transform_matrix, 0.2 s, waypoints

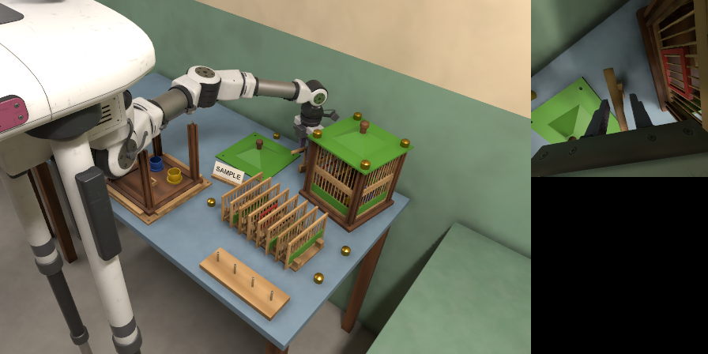R 907 -72 79, 0 0 -100, -33 -95 0, 36. Base. Camera -107 -650 889, 63 46 -63, 63 -77 7
matrix: 0.945 -0.327 0.002 0.907 -0.327 -0.945 0.001 -0.072 0.001 -0.002 -1.000 0.079; gripper: 0.036
base: 0.000 0.000 0.000

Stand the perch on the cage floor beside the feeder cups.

matrix: 0.945 -0.327 0.003 0.907 -0.327 -0.945 0.001 -0.073 0.003 -0.002 -1.000 0.079; gripper: 0.000
